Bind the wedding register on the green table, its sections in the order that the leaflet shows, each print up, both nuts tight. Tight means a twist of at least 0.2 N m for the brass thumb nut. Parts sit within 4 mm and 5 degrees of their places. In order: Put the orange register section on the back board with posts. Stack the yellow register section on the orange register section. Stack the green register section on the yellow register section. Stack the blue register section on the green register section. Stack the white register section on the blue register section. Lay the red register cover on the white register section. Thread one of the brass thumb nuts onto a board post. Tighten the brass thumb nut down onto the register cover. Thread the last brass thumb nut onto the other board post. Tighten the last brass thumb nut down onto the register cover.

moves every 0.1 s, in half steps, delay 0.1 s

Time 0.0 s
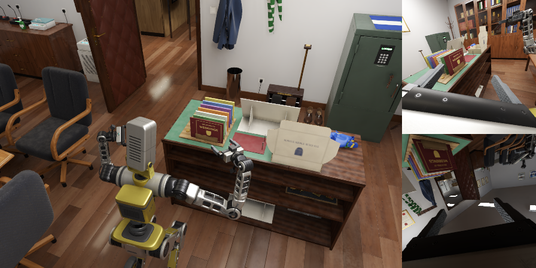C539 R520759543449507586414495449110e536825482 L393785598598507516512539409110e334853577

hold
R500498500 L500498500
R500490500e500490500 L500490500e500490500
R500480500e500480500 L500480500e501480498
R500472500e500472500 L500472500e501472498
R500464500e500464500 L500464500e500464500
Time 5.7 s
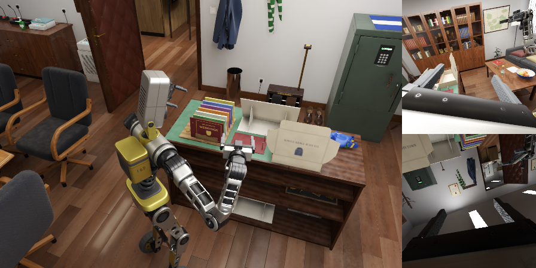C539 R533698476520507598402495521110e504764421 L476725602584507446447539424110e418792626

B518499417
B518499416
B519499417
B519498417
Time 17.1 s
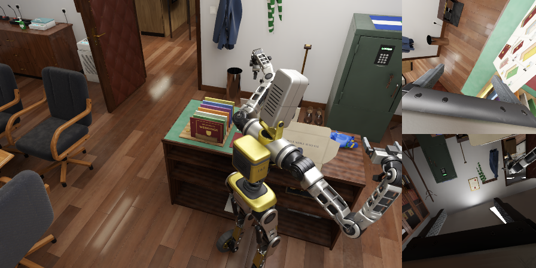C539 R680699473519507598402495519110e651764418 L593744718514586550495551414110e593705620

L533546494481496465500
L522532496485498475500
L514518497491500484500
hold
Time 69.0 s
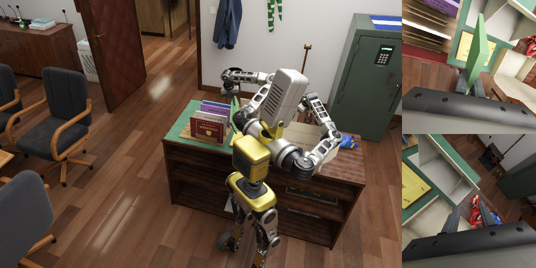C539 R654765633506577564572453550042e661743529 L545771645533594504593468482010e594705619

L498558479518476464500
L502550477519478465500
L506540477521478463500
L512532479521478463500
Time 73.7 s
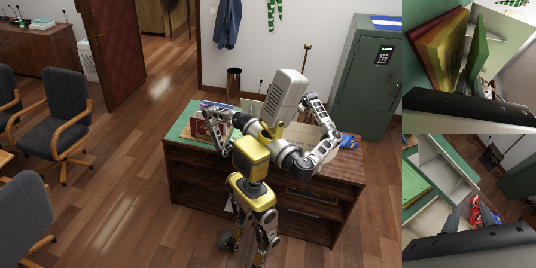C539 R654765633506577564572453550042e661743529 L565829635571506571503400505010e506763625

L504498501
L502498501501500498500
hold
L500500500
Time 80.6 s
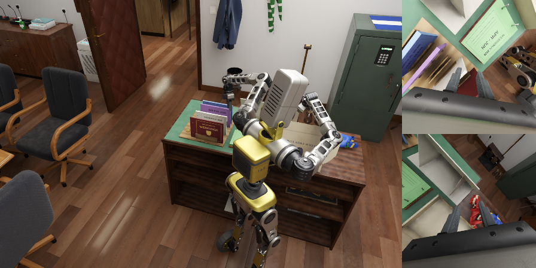C539 R654765633506577564572453550042e661743529 L542786670502599486513486402034e589714628

L486494583515536527500e506526509
L486494583515536527500e502522508
L488494581515538527500
L489494575513536526500
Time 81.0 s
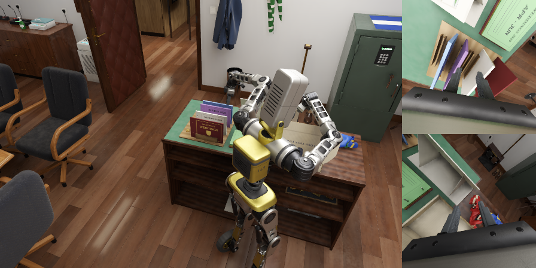C539 R654765633506577564572453550042e661743529 L539785689478598499486496401034e590720630

L491494569511530522500
L494496551510522517500
L494496533506514512500
L499498516504508505500
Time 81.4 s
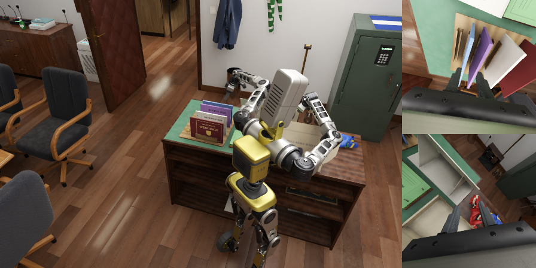C539 R654765633506577564572453550042e661743529 L537784702465593513467500406034e589725631

hold
hold
hold
L494508501
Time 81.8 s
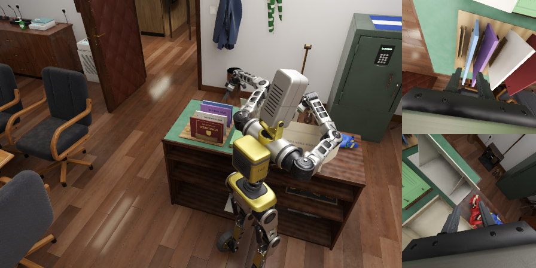C539 R654765633506577564572453550042e661743529 L537784703464592514465501407034e589725631

L487520505
L476538510e480516515
L468552512e474526521
L465558512499498502500e471534521
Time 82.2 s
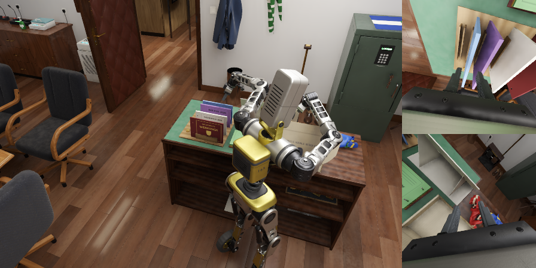C539 R654765633506577564572453550042e661743529 L532791705464592514465501406034e586729634

L465560512e469536520
L470558511e471534517
L475552507e473526515
L481544506e478524511
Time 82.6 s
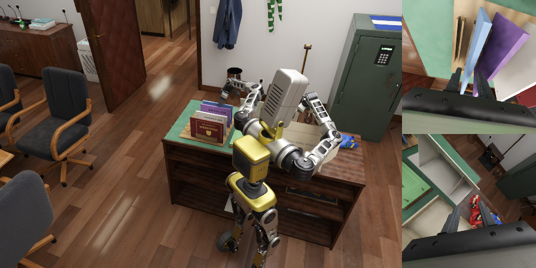C539 R654765633506577564572453550042e661743529 L526804707463592513466500406034e579737638

L485536507e483524507
L491526503e491520506
L494516501
L497508501
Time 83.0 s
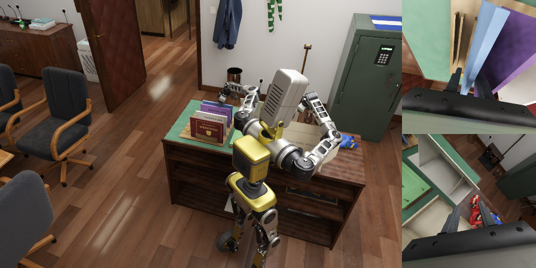C539 R654765633506577564572453550042e661742529 L523810708463592513465500406034e576741640

hold
hold
hold
L500498500500500500466
hold
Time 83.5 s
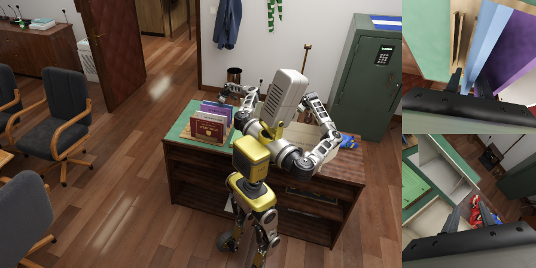C539 R654765633506577564572453550042e661743529 L523810708463592513465500406014e576741640

hold
hold
L500496500
L500486500
L500468500
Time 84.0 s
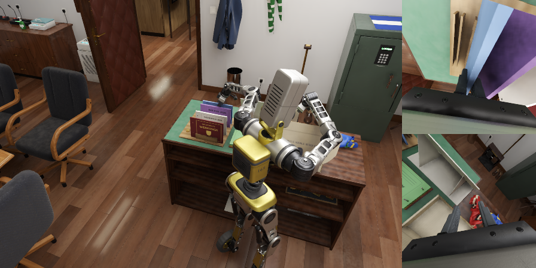C539 R654765633506577564572453550042e661743529 L523809709463592513466500406010e576740640

L501448498
L499428497501500498500
L495414497502498494500e499444494
L490404493502496490500e487428494
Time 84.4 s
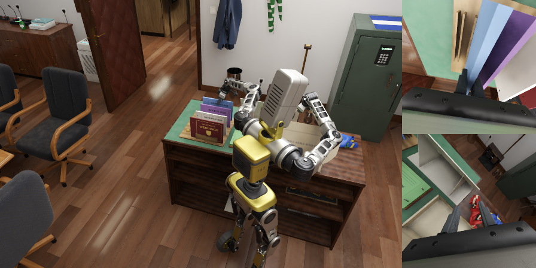C539 R654765633506577564572453550042e661742529 L523797708465593514466501406010e577731639

L486394493506494485500
L485386490506492477500
L485384487504492473500
L486388481503490471500e446428487
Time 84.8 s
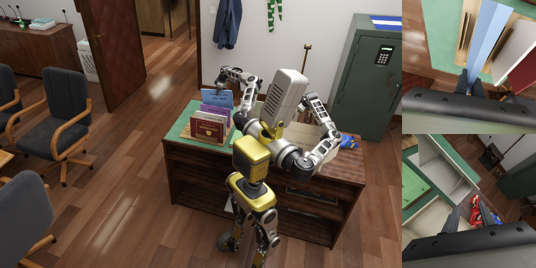C539 R654765633506577564572453550042e661743529 L520773706478596515471508405010e570715637

L493396471501484467500e444432483
L507412459496482463500e454442478
L522434447493480461500e473448476
L537458440490476462500e494454474
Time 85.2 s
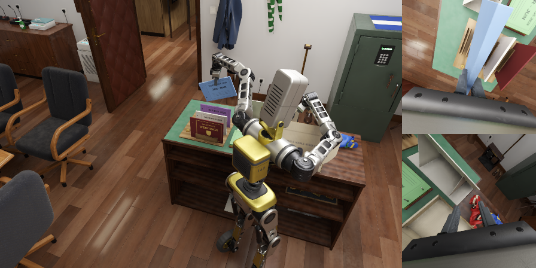C539 R654765633506577564572453550042e661742529 L520752698503599513486513402010e560701632

L551480433490476462500e509458472
L561498430488476460500e522464469
L565510431490476459500e523468470
L567522432490478459500e522472472
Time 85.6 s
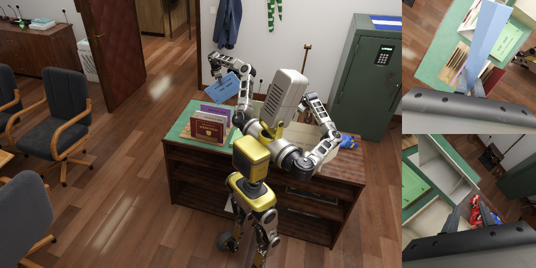C539 R654765633506577564572453550042e661743529 L531749684531595508508506400010e564693625

L568532433488478458500e517478475
L566540433487478459500e511482481
L564546435487478459500e503486485
L563550437487478459500
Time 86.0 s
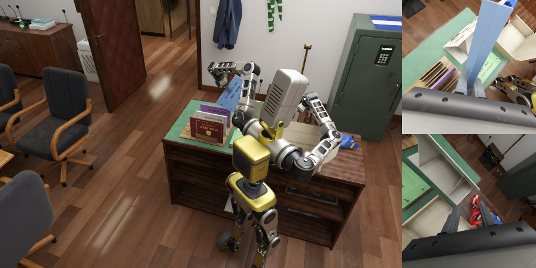C539 R654765633506577564572453550042e661742529 L547759667561579509527490404010e566689621

L561552440485480458500
L559554443485480458500
L559556446482478459500
L560554449481480460500e460514523
